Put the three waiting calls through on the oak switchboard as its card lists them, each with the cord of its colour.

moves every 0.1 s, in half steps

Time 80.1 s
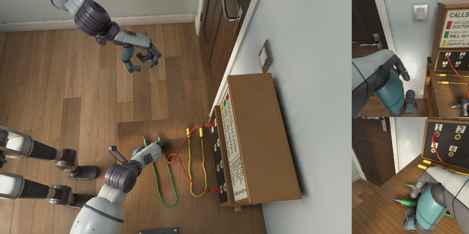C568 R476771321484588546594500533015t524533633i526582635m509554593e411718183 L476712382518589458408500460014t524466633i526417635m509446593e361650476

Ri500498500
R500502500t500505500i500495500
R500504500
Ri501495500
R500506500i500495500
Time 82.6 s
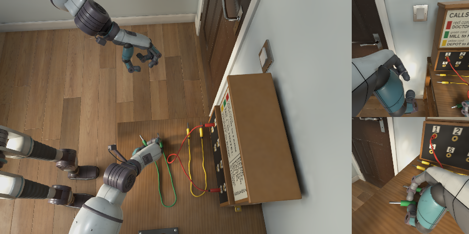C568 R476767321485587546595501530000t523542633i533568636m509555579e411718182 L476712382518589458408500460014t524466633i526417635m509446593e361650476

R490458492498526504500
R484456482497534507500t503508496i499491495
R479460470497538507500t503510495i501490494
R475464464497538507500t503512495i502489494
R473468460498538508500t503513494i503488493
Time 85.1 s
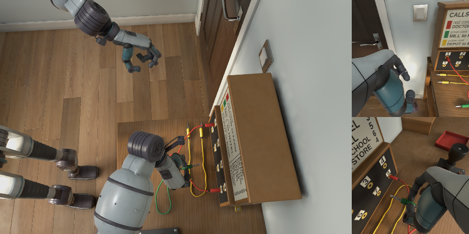C568 R514741293538585536515533407000t527542633i530568636m509556578e440697200 L476712382518589458408500460014t524466633i526417635m509446593e361650476

R525498503503518501500e525470518
R512500500
R502500499500502500500t503512494i499489493
Rt501507496i498492495m500501500
Rt501506497i499493496
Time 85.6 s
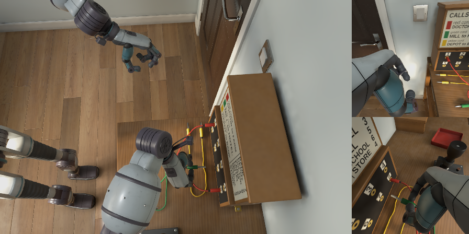C568 R518741293541585534507534406000t527541633i528569636m509556578e443694202 L476712382518589458408500460014t524466633i526417635m509446593e361650476

Rt500507497i501494497
hold
hold
hold
hold
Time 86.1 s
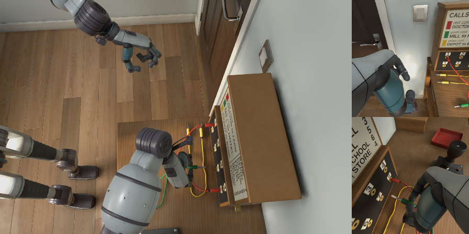C568 R518741293541585534507534406001t527541633i527569636m509556578e443694202 L476712382518589458408500460014t524466633i526417635m509446593e361650476

hold
R506500501499498503500e506488501
R512500500500496507500e513476502
R522498501500494512500t500508496i501493496e518468506
R528500499498494515500t500507497i501494497e518468510
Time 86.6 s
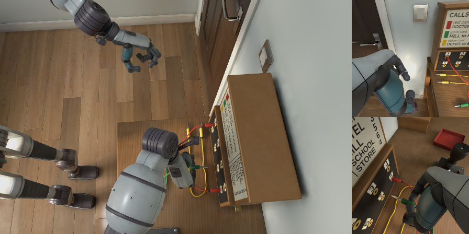C568 R521741293535587535508534406001t527541633i527569636m509556578e445690202 L476712382518589458408500460014t524466633i526417635m509446593e361650476

R532498499499492517500t500508496i501493496e519470516
R533498501499490517500t501509495i502492495
R531500500498492513500t501511495i502491494
R529496501500496507500t500509495i501492495
R517498501t500508496i501493496
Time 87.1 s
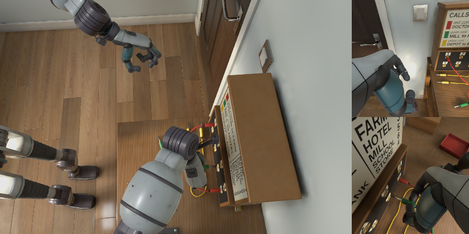C568 R529741293522591536510535407001t527541633i527569636m509556578e449684207 L476712382518589458408500460014t524466633i526417635m509446593e361650476

Rt500507497i501494497
hold
hold
hold
R504500500500502500500
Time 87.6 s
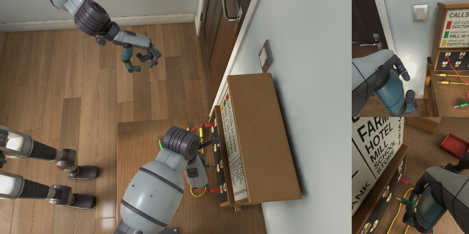C568 R529741293522591536510535407001t527541633i527569636m509556578e450684207 L476712382518589458408500460014t524466633i526417635m509446593e361650476

R508500502500504500500
R511500503
R515500502
R517500501
R515500502
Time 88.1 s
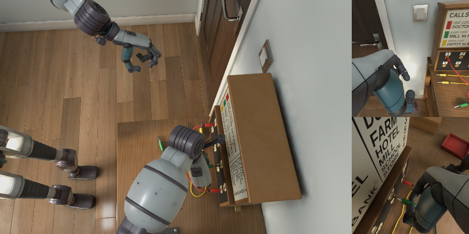C568 R532741294523591536508535407001t526541633i527569636m509556578e451683210 L476712382518589458408500460014t524466633i526417635m509446593e361650476

R510500501
hold
hold
hold
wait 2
R506500501t500509496i502492495
